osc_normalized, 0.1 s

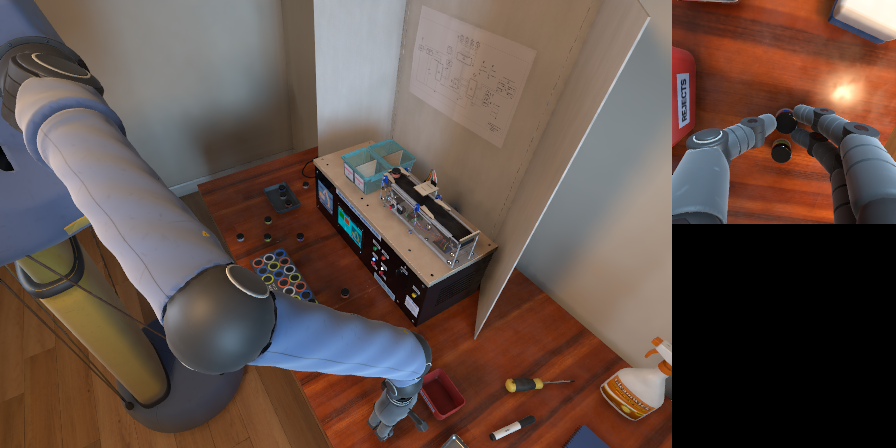R 409 -887 31, 1 0 -100, -100 0 -1, 18, tips 0 -21 176, 15 20 178, -15 20 178. Base. Camera 91 -1060 1077, 43 56 -71, 80 -60 1

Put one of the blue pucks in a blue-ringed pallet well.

[0.004, 0.047, 0.073, -0.001, 0.001, -0.032, 0.96, 0.000, 0.000, 0.000, 0.000, 0.000, 0.000, 0.000, 0.000, 0.000, 0.000, 0.000, 0.000]
